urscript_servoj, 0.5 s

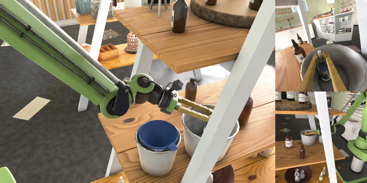R joints -6 19 142 -62 43 69, 785 -75 118, 79 -52 -34, -55 -83 -1, 14. Torso joints 25. Camera 310 -554 656, 33 75 -57, 91 -40 -1
servoj([-0.1047, 0.3244, 2.4791, -1.0749, 0.7480, 1.2109])
rq_move(219)
set_torso([0.025])

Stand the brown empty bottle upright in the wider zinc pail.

servoj([-0.1050, 0.3251, 2.4773, -1.0671, 0.7507, 1.2052])
rq_move(177)
